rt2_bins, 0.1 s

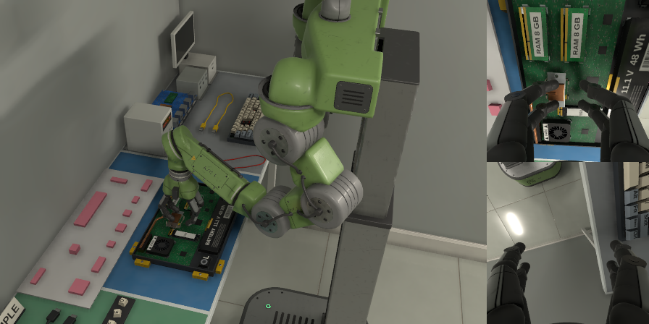R 136 -614 80, 0 0 -100, 96 -27 0, 126, tips 18 -74 147, 18 74 147, -18 74 147, -18 -74 147. L 375 76 42, 3 0 -100, -100 0 -3, 30, tips 18 25 147, 18 -21 144, -18 -22 144, -18 25 147. Base. Camera -48 1121 1109, 18 -77 -62, -97 -25 2

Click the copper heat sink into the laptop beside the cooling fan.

0 128 128 128 128 128 128 0 128 128 128 128 128 128 128 128 128 128 128 128 128 128 130 128 128 128 184 128 128 128 128 128 128 128 127 128 128 128 128 128 128 128
